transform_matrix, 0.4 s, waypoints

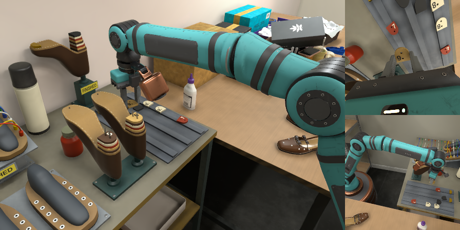R 884 -301 127, -1 0 -100, -54 -84 0, 36. Base. Camera 489 389 622, 27 -77 -57, -93 -35 3
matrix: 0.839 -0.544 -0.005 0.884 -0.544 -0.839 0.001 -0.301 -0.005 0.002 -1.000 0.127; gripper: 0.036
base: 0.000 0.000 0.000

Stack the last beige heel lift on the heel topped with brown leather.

matrix: 0.356 -0.935 0.000 0.874 -0.935 -0.356 0.001 -0.275 -0.001 0.000 -1.000 0.215; gripper: 0.028
